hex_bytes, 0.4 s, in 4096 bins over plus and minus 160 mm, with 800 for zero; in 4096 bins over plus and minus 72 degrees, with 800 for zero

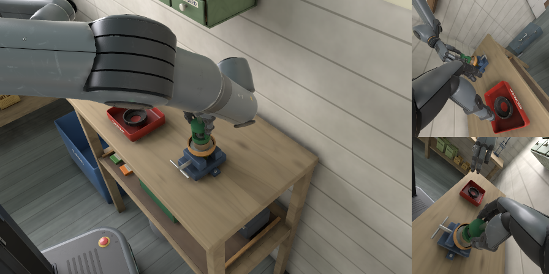R -41 632 643, 0 100 -1, -61 1 79, 43, tips 16 17 123, 26 76 124, 6 75 124, -13 40 60. L -294 619 772, 21 94 25, -76 -1 65, 86, tips 17 5 124, 28 -98 125, 6 -98 124, -13 -40 66. Base. Camera 788, -3 73 69, 100 4 0

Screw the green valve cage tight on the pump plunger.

7FF80B7FF807808D56B587FC7C280F80082C80A80081E80E7FF80D7EB800800800800800800185800800800800800800800800800800800800800800800
